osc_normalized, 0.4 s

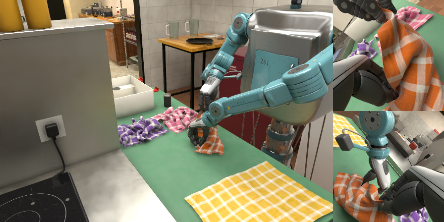R 369 -114 129, 11 2 -99, 97 23 11, 0, tips 15 36 126, 22 49 125, 5 48 126. L 442 -67 15, 0 0 -100, -26 97 0, 4, tips 15 -38 125, 21 -57 125, 4 -57 125. Base. Camera 1006 643 601, -45 -78 -44, -86 51 -3

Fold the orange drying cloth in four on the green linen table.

[0.006, -0.003, 0.001, 0.000, 0.000, 0.000, 1.00, 0.000, 0.000, 0.000, 0.000, 0.000, 0.000, 0.000, 0.000, 0.000, -0.003, -0.003, 0.001, 0.000, 0.000, 0.000, 0.86, 0.000, 0.000, 0.000, 0.000, 0.000, 0.000, 0.000, 0.000, 0.000, 0.000, 0.000, 0.000]
